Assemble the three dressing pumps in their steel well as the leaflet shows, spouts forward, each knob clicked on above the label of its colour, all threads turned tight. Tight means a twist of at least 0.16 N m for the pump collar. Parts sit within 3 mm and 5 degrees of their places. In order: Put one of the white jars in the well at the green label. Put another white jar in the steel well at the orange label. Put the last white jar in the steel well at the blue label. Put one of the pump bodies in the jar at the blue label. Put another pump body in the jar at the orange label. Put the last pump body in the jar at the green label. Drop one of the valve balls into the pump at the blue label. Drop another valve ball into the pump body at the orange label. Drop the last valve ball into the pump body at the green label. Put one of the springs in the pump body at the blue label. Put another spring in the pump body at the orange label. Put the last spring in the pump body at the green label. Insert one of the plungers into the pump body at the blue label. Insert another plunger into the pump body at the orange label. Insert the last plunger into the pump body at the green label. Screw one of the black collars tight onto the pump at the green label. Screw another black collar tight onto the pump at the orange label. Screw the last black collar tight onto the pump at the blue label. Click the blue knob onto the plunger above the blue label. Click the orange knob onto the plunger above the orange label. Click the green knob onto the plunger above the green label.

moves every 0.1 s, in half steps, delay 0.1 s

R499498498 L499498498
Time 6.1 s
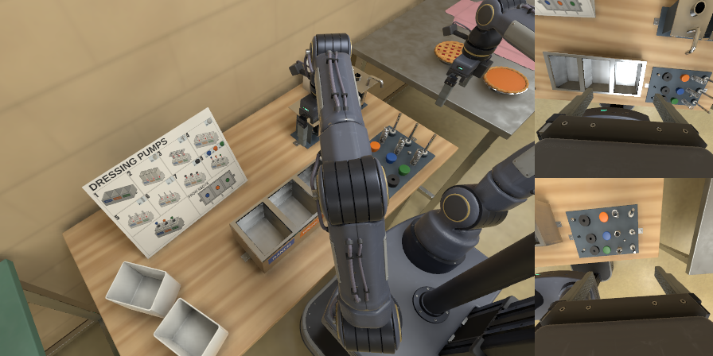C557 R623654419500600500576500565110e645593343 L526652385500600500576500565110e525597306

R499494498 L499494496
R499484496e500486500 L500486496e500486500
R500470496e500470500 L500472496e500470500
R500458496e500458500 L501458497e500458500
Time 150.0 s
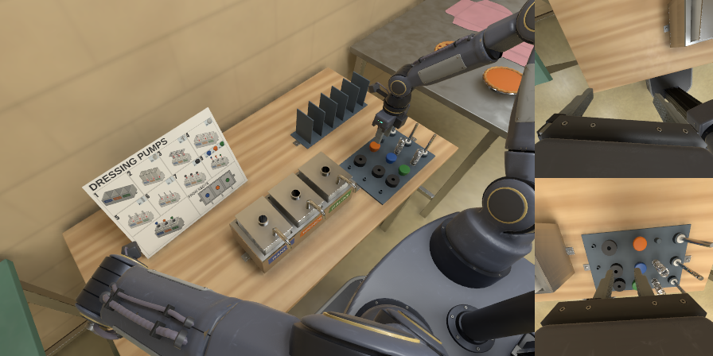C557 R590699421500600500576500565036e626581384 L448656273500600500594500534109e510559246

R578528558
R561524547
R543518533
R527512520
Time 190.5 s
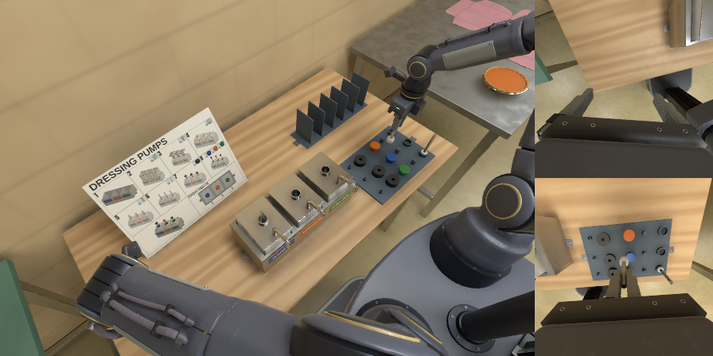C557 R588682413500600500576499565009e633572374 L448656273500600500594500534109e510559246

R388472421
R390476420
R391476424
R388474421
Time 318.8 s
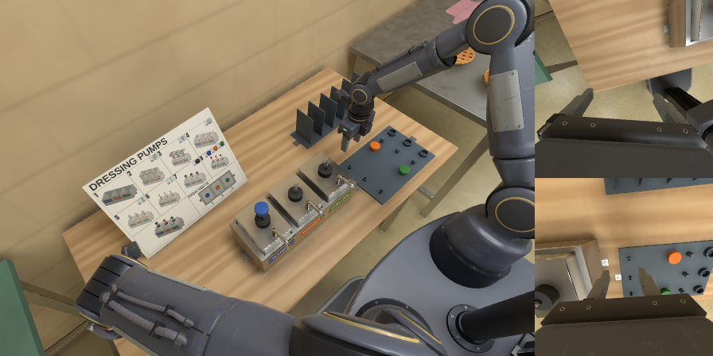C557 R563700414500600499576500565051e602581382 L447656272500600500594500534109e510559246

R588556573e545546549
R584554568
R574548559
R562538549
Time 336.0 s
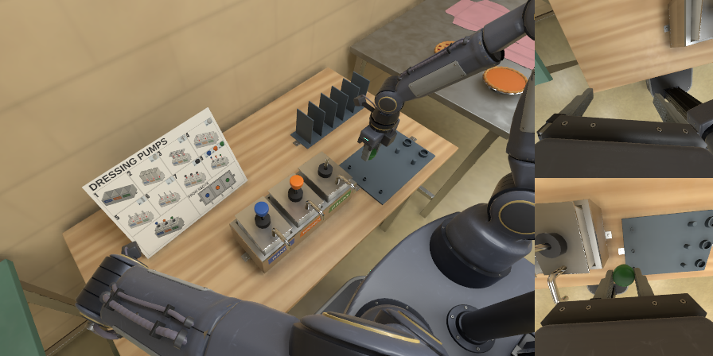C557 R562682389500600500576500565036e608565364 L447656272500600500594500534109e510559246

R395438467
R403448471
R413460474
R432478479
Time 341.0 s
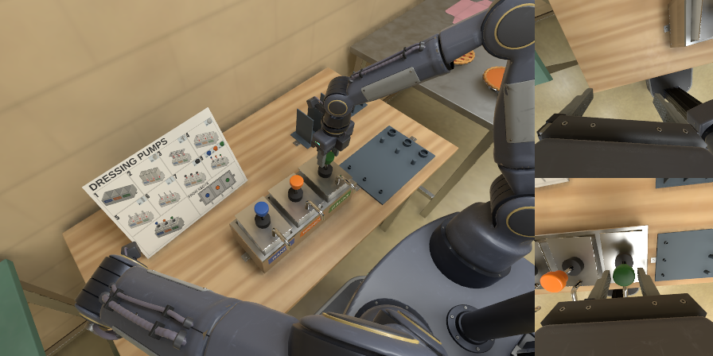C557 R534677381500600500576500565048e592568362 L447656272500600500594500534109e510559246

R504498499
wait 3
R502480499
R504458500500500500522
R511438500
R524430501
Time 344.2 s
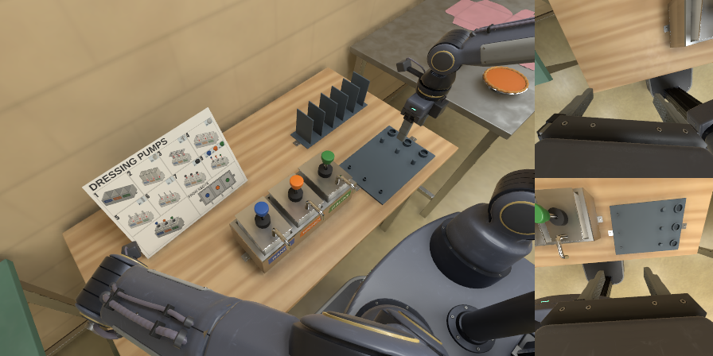C557 R587656387500600500576500565070e637557343 L447656273500600500594500534109e510559246

done
